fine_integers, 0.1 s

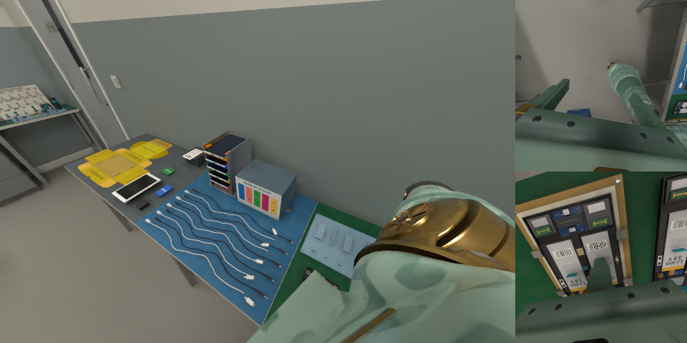R -55 -376 928, 0 0 -100, 94 34 0, 0. L 299 398 1288, 0 0 -100, 0 -100 0, 110. Base. Camera 81 -53 1656, 62 -48 -62, -62 -79 0
-5542,-37593,92785,18003,25727,-29,0,29886,39824,128751,31382,8,-50,11000,0,0,0

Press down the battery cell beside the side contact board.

-7360,-36293,95186,18062,25693,-31,3521,29882,39824,128770,31382,11,-50,11000,-6,-3,3
